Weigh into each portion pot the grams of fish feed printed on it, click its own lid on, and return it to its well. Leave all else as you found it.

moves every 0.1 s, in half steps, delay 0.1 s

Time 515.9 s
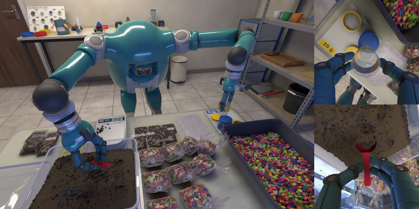C534 R456605331529596495537494593008t500487644i512513647m488513646e398577391 L574610412500600499444499417045t500531645i512468647m488469646e612548478

L366498478
L364500474
L366500473
L366500473
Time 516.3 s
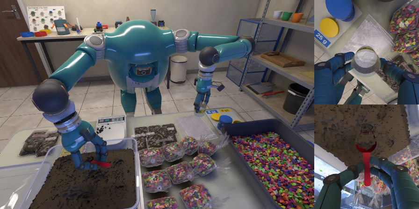C534 R456605331529596495537494593008t500487644i512513647m488513646e398577391 L545609408500600499444500417045t500531645i512468647m488469646e603555455

L365500471
L365500471e402510403
L364500474
L367500475
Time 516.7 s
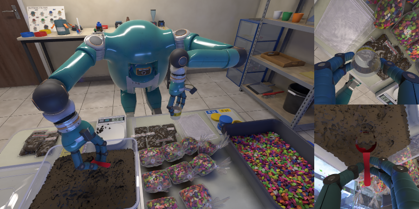C534 R456605331529596495537494593008t500487644i512513647m488513646e398577391 L516609403500600500444500417045t500531645i512468647m488469646e584559432

L366500473
L364500474499502503500
L367500475
L374504476
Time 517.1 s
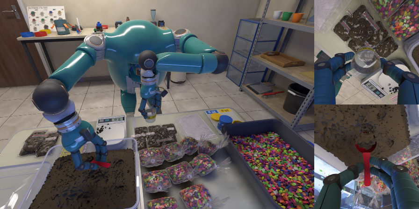C534 R456605331529596495537494593008t500487644i512513647m488513646e398577391 L487609397500600500443500418045t500531645i512468647m488469646e558560418

L383512476
L391520479
L402526479
L412528481
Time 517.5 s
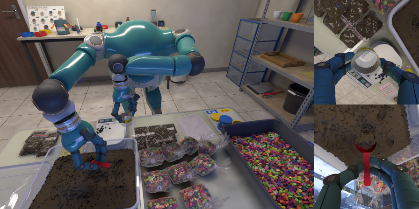C534 R456605331529596495537494593008t500487644i512513647m488513646e398577391 L462611393500600500443500418045t500531645i512468647m488469646e533560414

L432530485
L453534490
L478532496
L492526497
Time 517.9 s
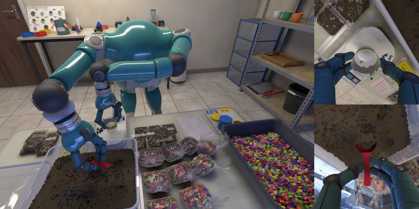C534 R456605331529596495537494593008t500487644i512513647m488513646e398577391 L446618390500600499443499418045t500531645i512468647m488469646e517562416

L499518498
L502510499
hold
hold
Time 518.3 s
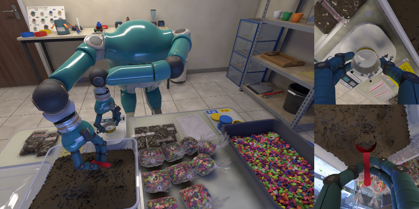C534 R456605331529596495537494593008t500487644i512513647m488513646e398577391 L445622389499600499443499418045t500531645i512468647m488469646e516564416

hold
L500502500t500493499i500506499m500505499
Lt500501500i500501500m500501500
Lt500502500i500498500m500498500
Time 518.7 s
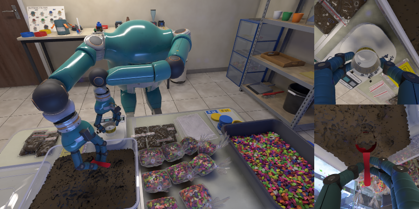C534 R456605331529596495537494593008t500487644i512513647m488513646e398577391 L446622389499600499443499418046t500531645i512468647m488469646e516564416

Lt500502500i500497500m500497500
Lt500503500i500496500m500496500
Lt500508500i500492500m500492500
Lt500514500i500487500m500487500
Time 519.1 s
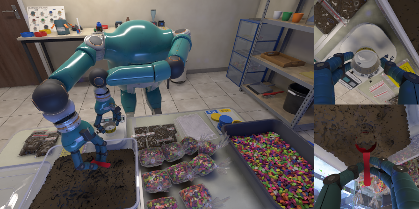C534 R456605331529596495537494593008t500487644i512513647m488513646e398577391 L446622389499600499443499418051t500534645i512465647m488466646e516564416

Li500489500
hold
hold
hold
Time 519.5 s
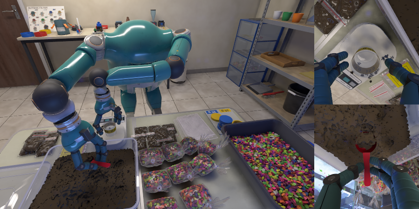C534 R456605331529596495537494593008t500487644i512513647m488513646e398577391 L446622389499600499443499418076t500547645i512454647m488454647e516564416

hold
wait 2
L500496500
L500488500
L503474501
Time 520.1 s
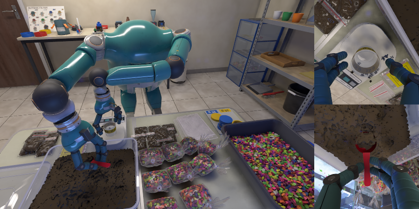C534 R456605331529596495537494593008t500487644i512513647m488513646e398577391 L446622389499600499443499418077t500548645i512453647m488453646e516564416

L505458502
L516450505
L534446514
L558450522502496499500
